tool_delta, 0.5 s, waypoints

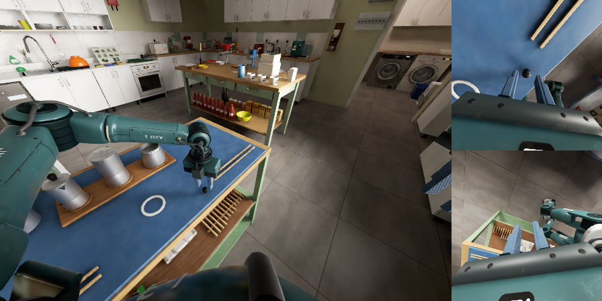R 368 219 151, -1 100 -1, -8 -1 -100, 25. L -77 436 351, -1 100 0, 96 1 -27, 34. Base. Head 11 39. Camera 1310, 0 62 78, 100 0 0

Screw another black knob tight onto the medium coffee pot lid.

R499500500501500500500 L499500521 B500500500
